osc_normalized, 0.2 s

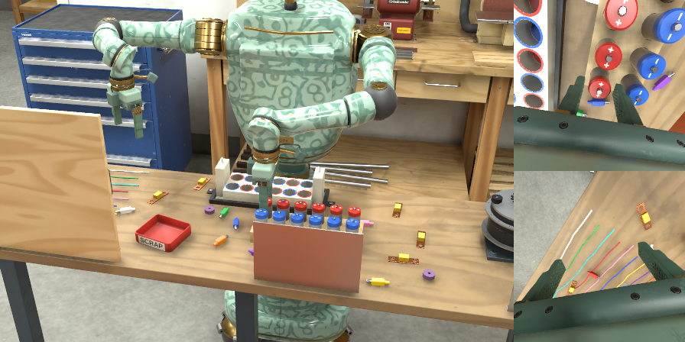R 348 -411 178, 0 0 -100, 62 78 0, 110. L 501 16 80, -1 -1 -100, 100 0 -1, 43. Base. Camera 1828 294 917, -85 -19 -49, -21 98 -1

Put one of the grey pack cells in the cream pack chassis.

[0.000, 0.000, 0.000, 0.000, 0.000, 0.000, -1.00, 0.004, -0.001, -0.028, 0.001, 0.003, -0.014, 0.94, 0.000, 0.000, 0.000]
